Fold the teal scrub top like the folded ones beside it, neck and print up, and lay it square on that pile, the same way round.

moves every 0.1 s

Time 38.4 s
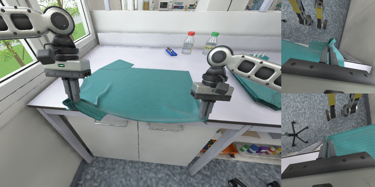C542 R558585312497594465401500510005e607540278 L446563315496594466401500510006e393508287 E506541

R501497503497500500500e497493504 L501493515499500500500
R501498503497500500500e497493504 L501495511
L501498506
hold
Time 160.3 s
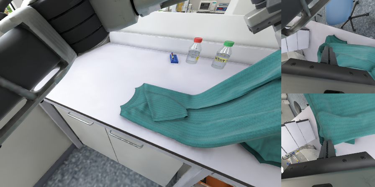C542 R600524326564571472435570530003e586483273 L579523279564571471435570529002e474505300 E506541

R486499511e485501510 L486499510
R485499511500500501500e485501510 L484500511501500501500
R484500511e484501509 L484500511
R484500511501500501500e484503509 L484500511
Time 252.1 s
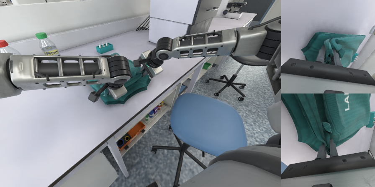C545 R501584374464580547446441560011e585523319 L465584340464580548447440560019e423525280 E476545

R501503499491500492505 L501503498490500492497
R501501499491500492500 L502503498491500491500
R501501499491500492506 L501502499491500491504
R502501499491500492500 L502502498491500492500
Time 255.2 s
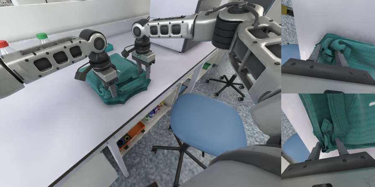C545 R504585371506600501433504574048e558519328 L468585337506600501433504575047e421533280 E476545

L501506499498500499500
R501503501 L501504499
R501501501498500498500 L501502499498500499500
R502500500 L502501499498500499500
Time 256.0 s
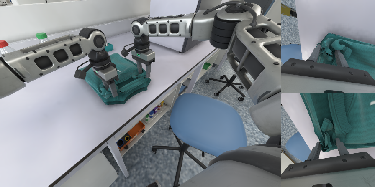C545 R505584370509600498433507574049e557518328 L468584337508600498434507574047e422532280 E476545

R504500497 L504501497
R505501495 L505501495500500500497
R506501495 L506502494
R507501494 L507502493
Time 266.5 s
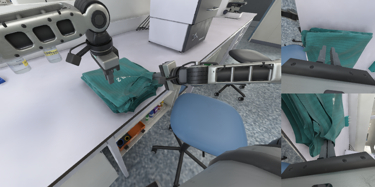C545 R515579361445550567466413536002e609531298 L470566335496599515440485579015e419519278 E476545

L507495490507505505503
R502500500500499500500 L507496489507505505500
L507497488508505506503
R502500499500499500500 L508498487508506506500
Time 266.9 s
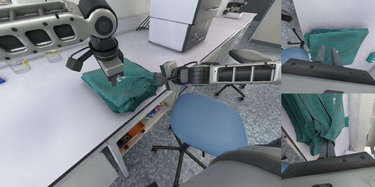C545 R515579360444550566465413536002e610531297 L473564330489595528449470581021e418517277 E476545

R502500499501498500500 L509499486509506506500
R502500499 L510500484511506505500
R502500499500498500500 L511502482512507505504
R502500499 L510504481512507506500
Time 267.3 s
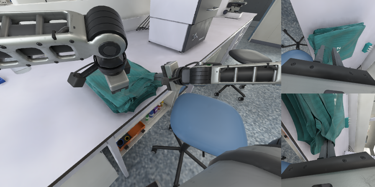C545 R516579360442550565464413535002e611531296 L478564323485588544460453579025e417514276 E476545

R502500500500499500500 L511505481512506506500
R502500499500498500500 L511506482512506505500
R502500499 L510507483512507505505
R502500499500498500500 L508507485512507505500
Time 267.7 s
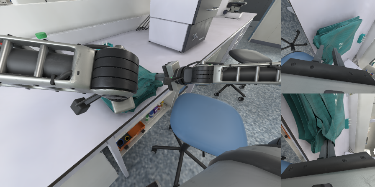C545 R517579359441550563463413534002e612531294 L482566315483577562472436572030e420513277 E476545

L506507488512506505500
R502500500500499500500 L503507492511505505500
R502500499500498500500 L502507496510505504500e510497503
R502500499 L501508497510505503500
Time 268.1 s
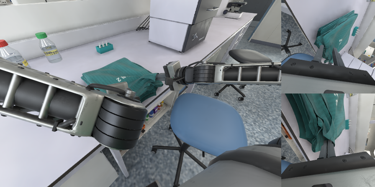C545 R518580359439550562463413533002e613531293 L484570311484564575482423562030e424513278 E476545

R502501499500498500500 L501509498509504503500
R502501499500498500500 L500510498508503503500
R502500500 L500509499508503502500
R502500500500499500500 L500508499507503502500
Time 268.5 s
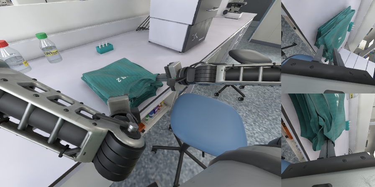C545 R519580359438550560462413532002e613532292 L484574310486553584488415552030e428514280 E476545

R501500499500498500500 L500507500506503501500
R501500499 L501507500505502501500
L501506500505502501500
R501500500
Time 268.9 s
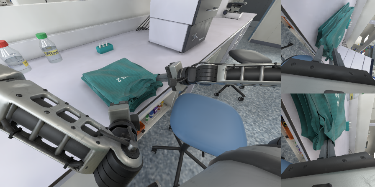C545 R519580358437550559461413532002e614532291 L484577311489545588492411545030e430516281 E476545

L500501500
hold
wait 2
L500502501501500500500
L500504502502500501500
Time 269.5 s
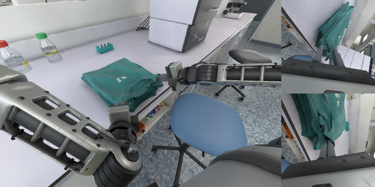C545 R519580358437550559461413532002e614532291 L484577311489544589492410544030e431517281 E476545

L500505503503500501500
L500505504503500501497
L500505505504500501500
L500506506504500501500
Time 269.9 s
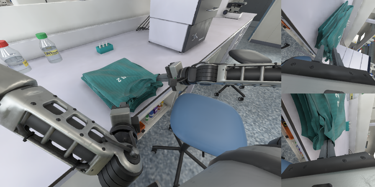C545 R519580358437550559461413532002e614532291 L484579312488540591493408539027e433519282 E476545

L500506506504500500500
L500505507505500501500
L499504508505500501500
L498503509505500501497
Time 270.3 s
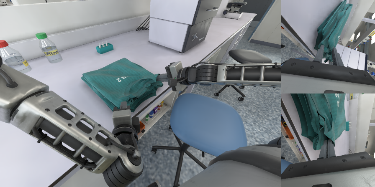C545 R519580358437550559461413532002e614532291 L484582316488533594494406533027e435521283 E476545

L497503510504500501500
L497502511504500501500
L497501510503500500500
L497500510502500500500
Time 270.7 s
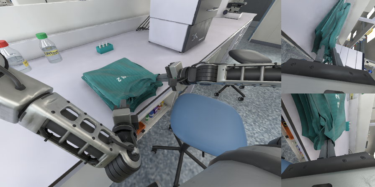C545 R519580358437550559461413532002e614532291 L483582320488527595495404527024e436522283 E476545

L497500510e492504499
L497500510e490506499
L497500509e493503499
R500501500500499500500 L498500507e496500499
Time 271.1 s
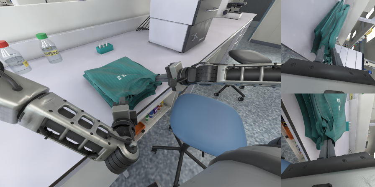C545 R519580358437550559461413532002e614532292 L482583323487527595495404527024e433524283 E476545

L498499506
L498499505
hold
L500500502
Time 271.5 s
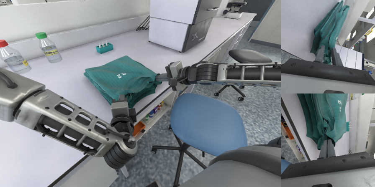C545 R519580358436550559461413531002e614532291 L481581325487527595495404527024e432523282 E476545

hold
hold
hold
R500498500 L500499500
R499496501501500501500 L500498500
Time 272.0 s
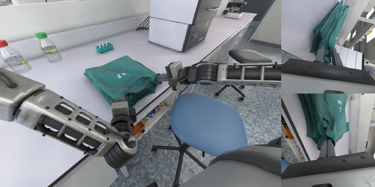C545 R519580358436550559461413531002e614532291 L481581325488527595495404527024e432522282 E476545

R499494501 L500497499
R499493500501500501500 L501497498500500500503
R499491501 L501496497
R499490502501501501500 L501496496
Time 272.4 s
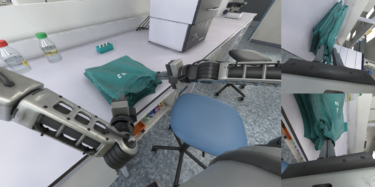C545 R519577359436548559462412530002e614531291 L482580325488527595495404527027e432522282 E476545

R498489502501501502500 L502496496
R498489501 L502497495
R498490502501500501500 L503497494
R498490502 L504497494
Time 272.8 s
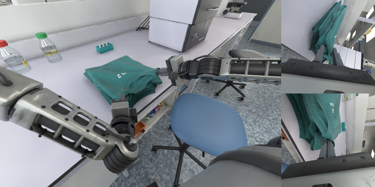C545 R518572359435546560464411530002e614531291 L482578322487527595495404527027e432521282 E476545

R498490503 L504498495
R499491503501500501500 L504498495
R499493502 L504499495
R499495501 L503499496
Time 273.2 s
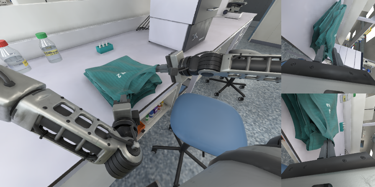C545 R517568361435545561465411529002e614531291 L484577320488527595495404527027e433522282 E476545

R499497501
hold
L500500500
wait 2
L501501502
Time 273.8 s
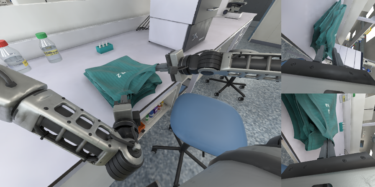C545 R517568361435545561465411529002e614531291 L485577320487527595495404527027e434522282 E476545

L501502504501501500500
L502502506501502500500
L502502508500502500500
L502502509500502500500
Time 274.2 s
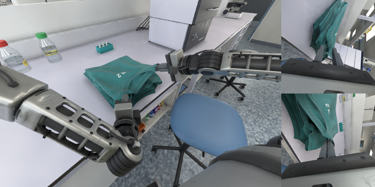C545 R517568361435545561465411529002e614531291 L485578322489526596496404526027e434522282 E476545

L502503510500502500500
L502502511500503500500
L502501512500503500500
L501500512500502500500e500494499
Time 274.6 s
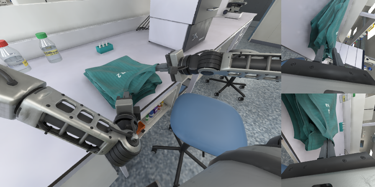C545 R517568361435545561465411529002e614531291 L486579327493526596497404526027e433522282 E476545

L501500512
L501500512
L500500512
L500500511
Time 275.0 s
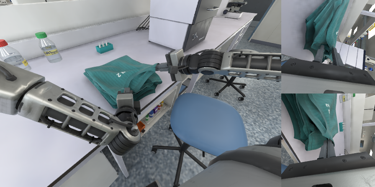C545 R517567361435545561465411529002e614531291 L486579332494526596497404526027e433520282 E476545

L500500511
L499499510
L499498508
L499498507
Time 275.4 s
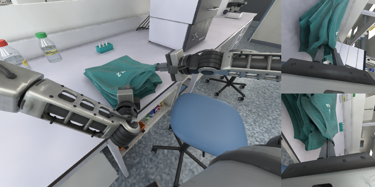C545 R517567361435545561465411529002e614531291 L486578336494526596497404526027e432520282 E476545

L499499505
L499499503
hold
L500500500
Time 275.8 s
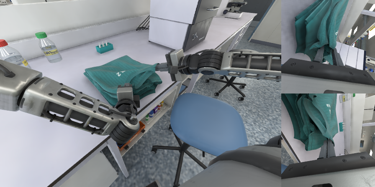C545 R517567361435545561465411529002e614531291 L486578338494526596497404526027e432520282 E476545

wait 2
L500499500500500500506
L500498501500500500513
L500497501
L500497501500500500506
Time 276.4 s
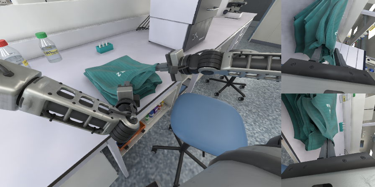C545 R517567361435545561465411529002e614531291 L486577338494526596497404526040e432519282 E476545

L500497501
L500497501500501500505
L500497501
L500498501
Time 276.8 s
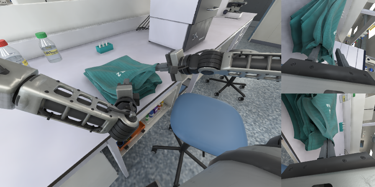C545 R517567361435545561465411529002e614531291 L486576338495526596497404526051e431518281 E476545

hold
hold
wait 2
L500500500499500500500
L500500501497500500500
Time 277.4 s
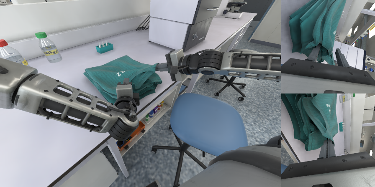C545 R517567361435545561465411529002e614531291 L486576338495527596497404526051e431518281 E476545

L499499502495500499500
L499499502493500499500
L500500502490499499500e495488497
L500500503488499499500
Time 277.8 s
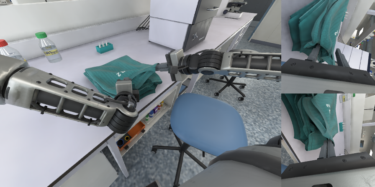C545 R517567361435545561465411529002e614531291 L486576339495537593496407537051e429515280 E476545

L499500503488500499500
L498501503487500498500
L499501503486500498500
L499501504485500498500
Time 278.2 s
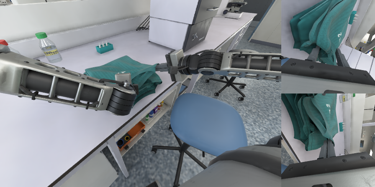C545 R517568361435545561465411529002e614531291 L485576341495555584494416554051e426512279 E476545

L499502503485500498500
L499502503487500498500
L499502502488500499500
L500501502490500499500e501495499
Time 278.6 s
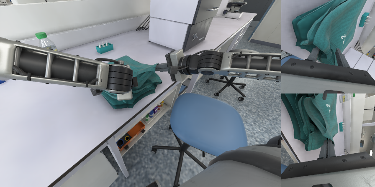C545 R517568361435545561465411529002e614531291 L485577342497569573492427568051e425510278 E476545

L500501501493500499500
L500500501496500500500
L500500500
hold
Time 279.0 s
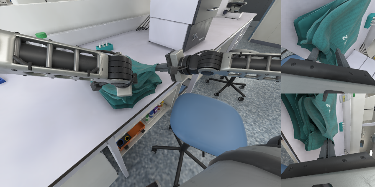C545 R517568361435545561465411529002e614531291 L485577342497575566491434575051e426509278 E476545

hold
hold
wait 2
L500501499501500500489
L500503497501500499479
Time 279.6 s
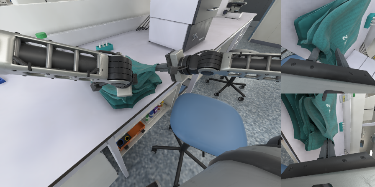C545 R517568361435545561465411529002e614531291 L485577342497575566491434574040e426509278 E476545

L500504496
L500503496501500500490
L501503497
L501503496501500500490
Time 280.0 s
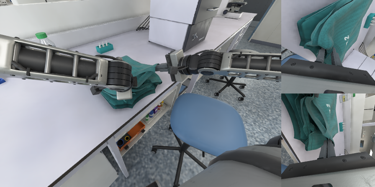C545 R517568361435545561465411529002e614531291 L485579340498574567491433574020e425510278 E476545

L500504496
L500503496501500500495
L500503496501500500495
L500503497
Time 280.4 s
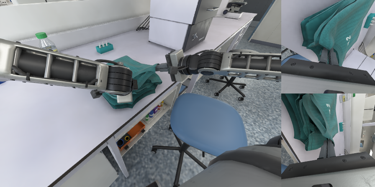C545 R517568361435545561465411529002e614531291 L485580339498573568491432573006e425510278 E476545

L500502498
hold
L501501500500500500490
hold
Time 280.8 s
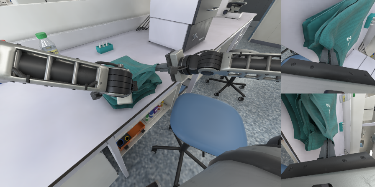C545 R517568361435545561465411529002e614531291 L485580338498573568491432573005e425511278 E476545

L500500500
hold
hold
R502501500 L500499500501500500500
R503502499 L500498500502499501500
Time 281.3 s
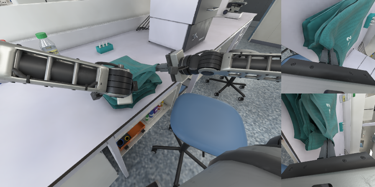C545 R517568361435545561465411529002e614531291 L485580338497572569491431572005e425511278 E476545

R504503499 L499498499502498501500
R505503499 L500498498503498501500
R506504499 L500497498503498501500
R506505498500499500500 L500496498503498501500
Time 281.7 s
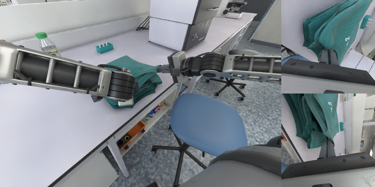C545 R519570360435545561465411529002e615531289 L485579337494570572490428569005e426510278 E476545

R506505498 L499496497504497501500
R506506498 L500496496505497501500
R507507498 L500497495505496501500
R507507498 L499497495506494501500
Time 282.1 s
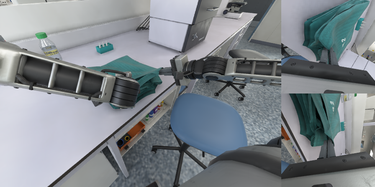C545 R522572359434545560465411528002e616532287 L485578336490564576487423563005e428510279 E476545

R507507498 L499497495507493502500
R506506498 L499497494507493502500
R506506498 L500497493506493502500e515498503
R506506498 L499497493505494502500
